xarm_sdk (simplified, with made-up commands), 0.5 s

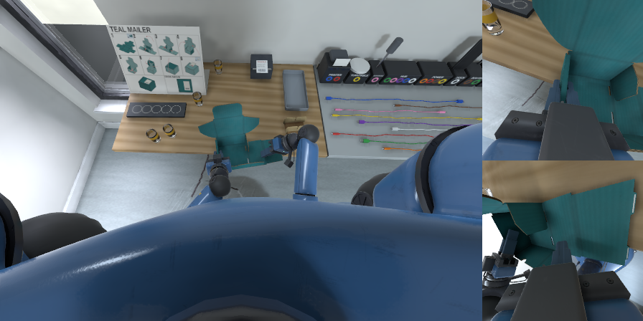R 401 -151 821, 8 62 -78, 2 -78 -62, 0. L 419 54 831, 80 3 -60, 4 -100 0, 14. Base. Camera 87 -7 1562, 37 -5 -93, -12 -99 0
right.set_servo_cartesian([401.3, -150.6, 820.9, -141.2, -4.6, -1.9])
right.set_gripper_position(0)
left.set_servo_cartesian([418.6, 54.0, 830.9, 179.9, -53.0, 2.4])
left.set_gripper_position(122)
base.move(0.0, 0.0, 0.0)

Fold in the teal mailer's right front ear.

right.set_servo_cartesian([340.3, -166.8, 815.6, -140.4, -7.6, -4.1])
left.set_servo_cartesian([418.4, 54.0, 830.9, 180.0, -53.0, 2.3])
left.set_gripper_position(96)
base.move(0.2, 0.0, 0.0)
